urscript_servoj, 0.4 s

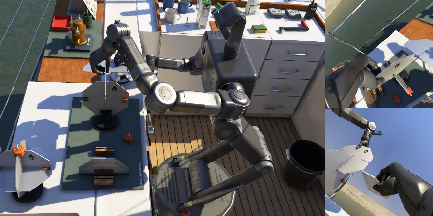R joints 0 31 -3 114 -22 18 54, 495 -204 209, 87 46 -19, 12 17 98, 0, tips 17 35 125, 21 46 116, 5 46 113, -11 44 113, -22 45 101. L joints 106 14 -71 70 77 -97 50, 553 22 353, -22 -3 -97, -97 11 22, 0, tips 15 -33 125, 21 -45 116, 5 -44 110, -11 -44 113, -22 -45 101. Torso joints 272. Base. Camera 530 1277 1359, -14 -71 -69, -99 9 11
servoj([0.0040, 0.5408, -0.0553, 1.9959, -0.3819, 0.3089, 0.9398]) # right
rq_move(255) # right
set_thumb([0.017, 0.035, 0.125]) # right
set_index([0.021, 0.046, 0.116]) # right
set_middle([0.005, 0.046, 0.113]) # right
set_ring([-0.011, 0.044, 0.113]) # right
set_little([-0.022, 0.045, 0.101]) # right
servoj([1.8487, 0.2406, -1.2370, 1.2286, 1.3434, -1.6937, 0.8659]) # left
rq_move(255) # left
set_thumb([0.015, -0.033, 0.125]) # left
set_index([0.021, -0.045, 0.116]) # left
set_middle([0.005, -0.044, 0.110]) # left
set_ring([-0.011, -0.044, 0.113]) # left
set_little([-0.022, -0.045, 0.101]) # left
set_torso([0.272])
set_base([0.000, 0.000, 0.0000])

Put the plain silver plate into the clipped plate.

servoj([0.0019, 0.5352, -0.0545, 1.9892, -0.3829, 0.3171, 0.9355]) # right
set_thumb([0.020, 0.073, 0.107]) # right
set_index([0.019, 0.033, 0.106]) # right
set_middle([0.005, 0.033, 0.102]) # right
set_ring([-0.011, 0.044, 0.114]) # right
servoj([1.7750, 0.2752, -1.2671, 1.3100, 1.3102, -1.6387, 0.9083]) # left
set_thumb([0.017, -0.063, 0.113]) # left
set_index([0.020, -0.035, 0.110]) # left
set_middle([0.005, -0.033, 0.100]) # left
set_little([-0.022, -0.045, 0.102]) # left
set_torso([0.274])
set_base([0.000, 0.000, -0.0001])
